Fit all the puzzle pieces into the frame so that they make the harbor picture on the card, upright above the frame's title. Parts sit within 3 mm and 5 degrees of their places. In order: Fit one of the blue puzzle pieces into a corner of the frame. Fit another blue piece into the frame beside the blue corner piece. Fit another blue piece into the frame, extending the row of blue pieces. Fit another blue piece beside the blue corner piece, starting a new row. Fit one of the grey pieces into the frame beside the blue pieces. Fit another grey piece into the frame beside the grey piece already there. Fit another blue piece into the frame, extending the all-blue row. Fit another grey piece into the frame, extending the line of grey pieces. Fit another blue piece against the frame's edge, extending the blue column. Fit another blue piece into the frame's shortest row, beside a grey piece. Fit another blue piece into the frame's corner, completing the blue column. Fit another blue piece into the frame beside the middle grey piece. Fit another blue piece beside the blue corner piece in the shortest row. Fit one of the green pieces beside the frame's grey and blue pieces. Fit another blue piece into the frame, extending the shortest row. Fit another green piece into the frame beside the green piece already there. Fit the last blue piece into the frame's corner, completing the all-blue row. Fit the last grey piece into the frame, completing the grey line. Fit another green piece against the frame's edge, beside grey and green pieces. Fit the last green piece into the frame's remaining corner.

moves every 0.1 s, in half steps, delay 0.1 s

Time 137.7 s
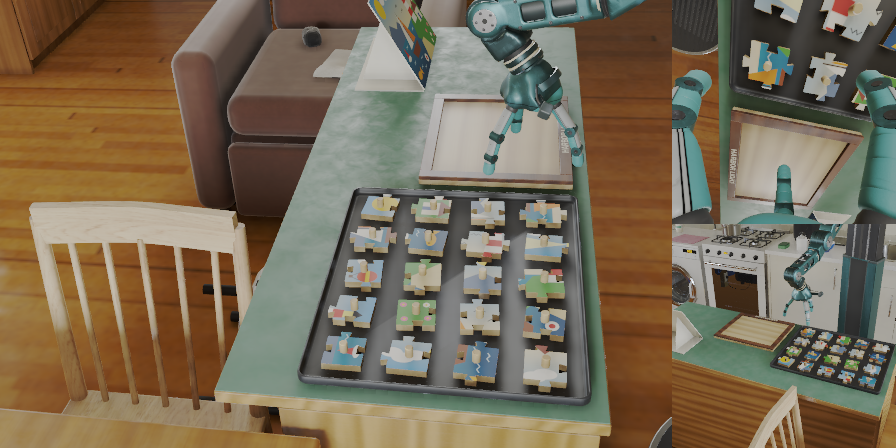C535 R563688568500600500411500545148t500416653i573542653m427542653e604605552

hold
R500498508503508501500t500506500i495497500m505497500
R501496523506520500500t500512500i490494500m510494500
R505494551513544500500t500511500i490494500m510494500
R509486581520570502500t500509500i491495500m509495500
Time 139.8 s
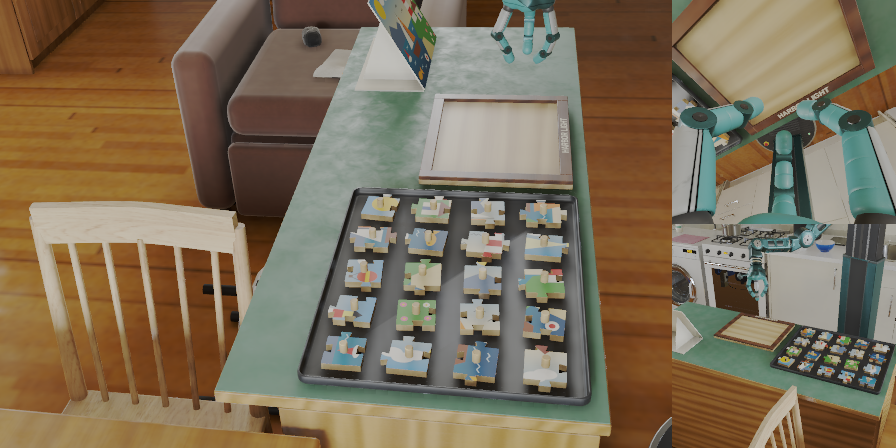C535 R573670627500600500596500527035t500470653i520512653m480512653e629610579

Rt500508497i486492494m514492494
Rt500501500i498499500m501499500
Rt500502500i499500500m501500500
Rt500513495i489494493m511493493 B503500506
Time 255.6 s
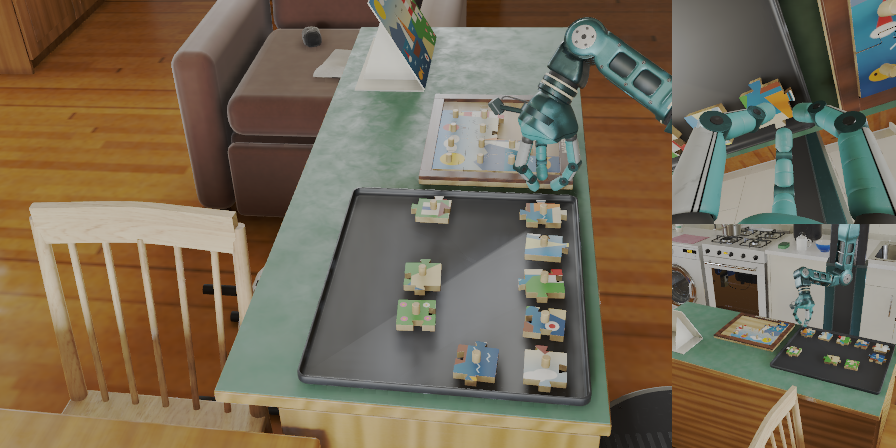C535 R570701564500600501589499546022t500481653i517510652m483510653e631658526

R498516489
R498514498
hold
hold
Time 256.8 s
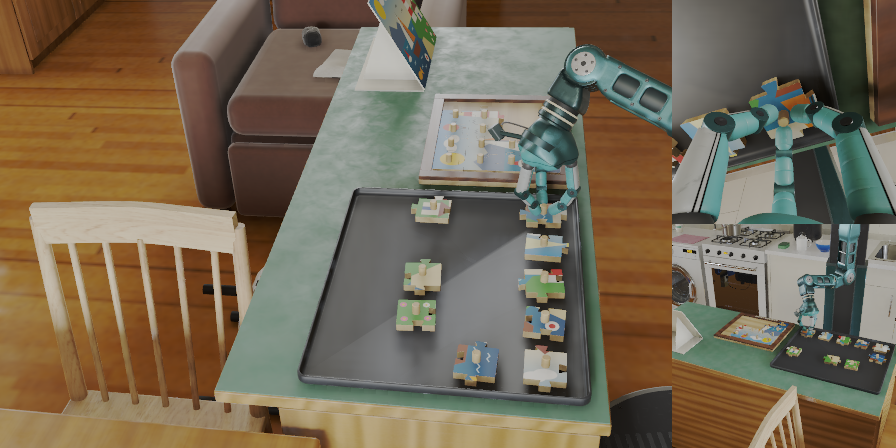C535 R570710560500600500588500547015t500485653i514508652m487508653e633658523

Rt500502499i497499498m503498498
Rt500505497i494497496m507496496
R500498500t500506497i493496496m508495495
R500486500t500506497
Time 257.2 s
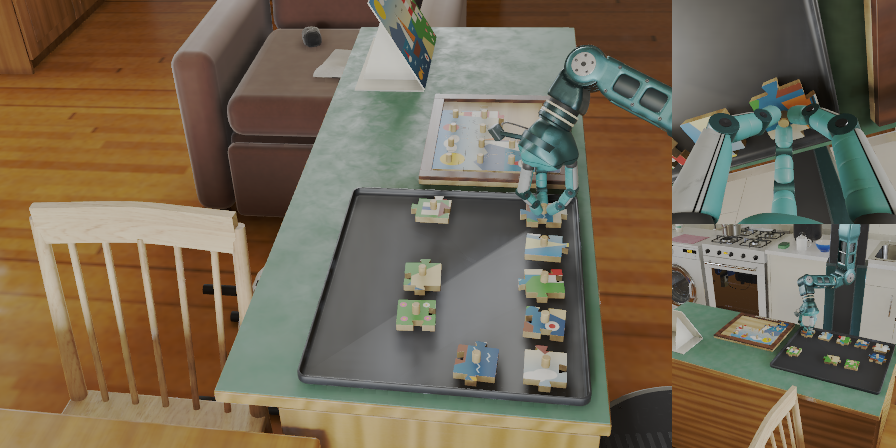C535 R570710560500600500588500547009t500487652i511506652m489506652e633658523

R500470502
R493456507500496502500
R483450516501486504500
R455458541509464509500
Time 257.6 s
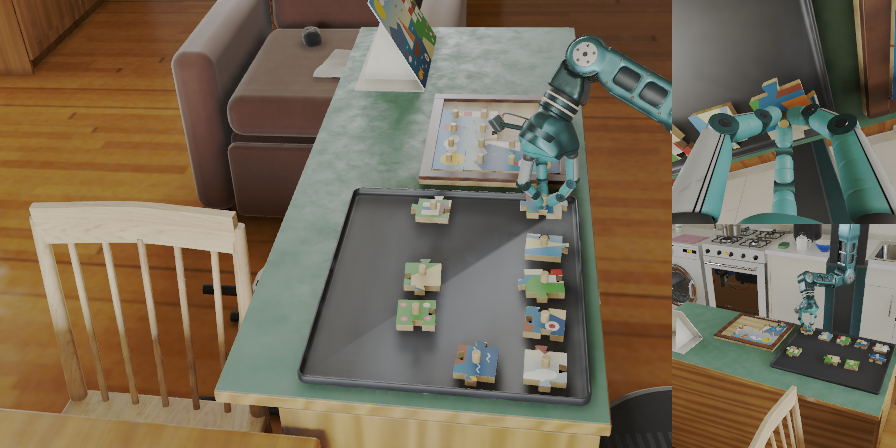C535 R569705560499600500588500548008t500488652i511506651m490506652e632658524

R428474567516442515500
R407484586520426515500m508495496
R402490594526418514500t500507497i492495496m509495495
R404492596530414513500t500508496i491495495m510494494
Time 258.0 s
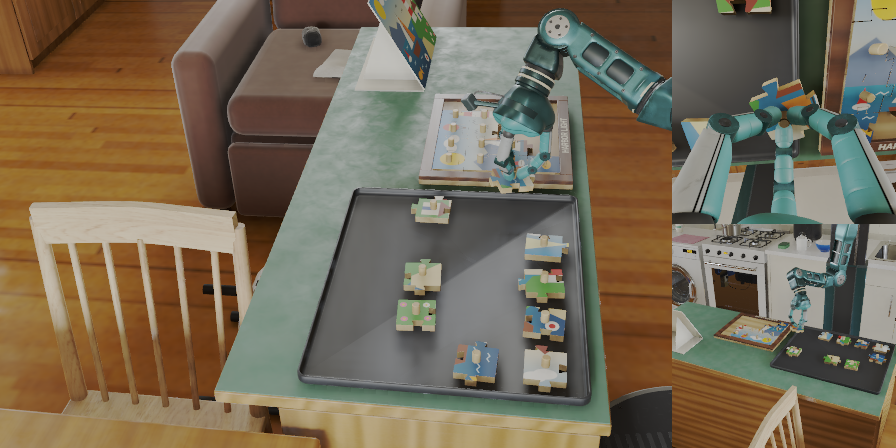C535 R556698573489599508563501577008t500488652i511506651m490506652e619656537

R408494595533412509500
R416492596538410502500
R426494595541408496500
R445496592542404489500
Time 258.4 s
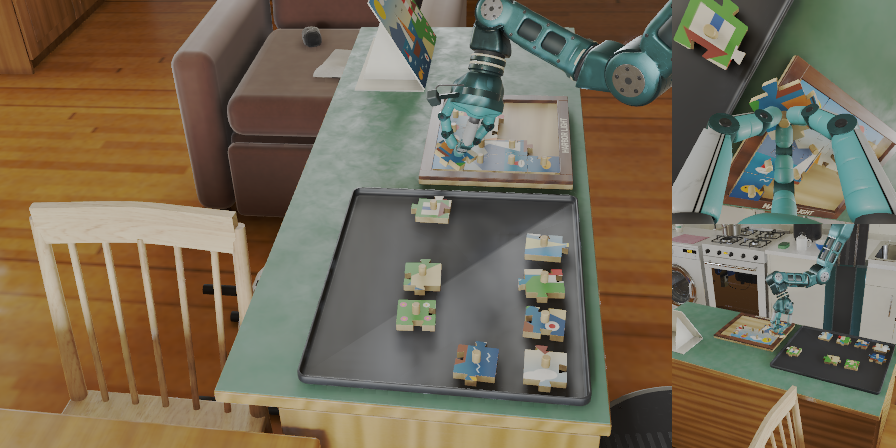C535 R536697594474595519505481598007t500488652i511506651m490506652e599646555

R468498588540400480500
R497500579535398469500
R527500569530398462500
R561504559521398459500
